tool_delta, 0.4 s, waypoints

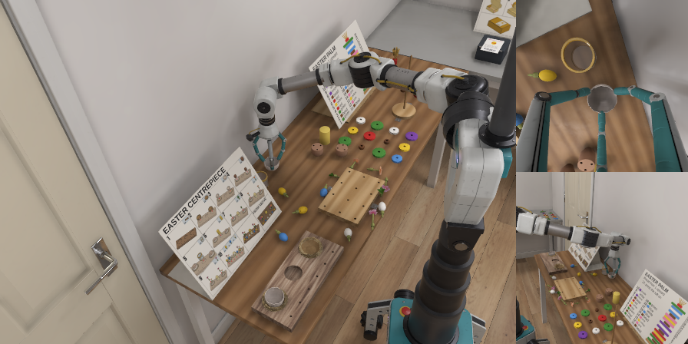R -81 1336 1391, 0 100 0, -8 0 100, 54, tips 0 -33 199, 29 17 199, -30 17 199. Base. Camera 1388, -7 70 71, 100 10 0

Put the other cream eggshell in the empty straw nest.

R486433425500499497485t500505499i494496499m506497499 B500500500
